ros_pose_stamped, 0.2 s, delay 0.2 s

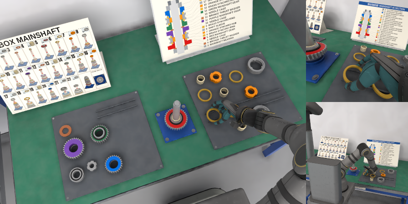R 455 -135 20, 10 57 -82, 99 -17 0, 36, tips 13 5 104, 13 70 105, 5 37 54. Base. Camera 151 165 983, 41 -9 -91, -31 -95 -5
pose: {position: {x: 0.4555, y: -0.1352, z: 0.0198}, orientation: {x: -0.728, y: -0.615, z: -0.232, w: 0.196}}
gripper: {position: 0.0360}
thumb: {thumb_x: 0.0126, thumb_y: 0.0049, thumb_z: 0.1045}
index: {index_x: 0.0128, index_y: 0.0703, index_z: 0.1053}
middle: {middle_x: 0.0053, middle_y: 0.0366, middle_z: 0.0545}
base: {forward: 0.0000, left: 0.0000, turn_left: 0.000}

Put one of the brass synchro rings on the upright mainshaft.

pose: {position: {x: 0.4587, y: -0.1201, z: 0.0892}, orientation: {x: -0.708, y: -0.638, z: -0.226, w: 0.202}}
gripper: {position: 0.0210}
thumb: {thumb_x: 0.0130, thumb_y: 0.0168, thumb_z: 0.1043}
index: {index_x: 0.0136, index_y: 0.0595, index_z: 0.1044}
middle: {middle_x: 0.0053, middle_y: 0.0377, middle_z: 0.0531}
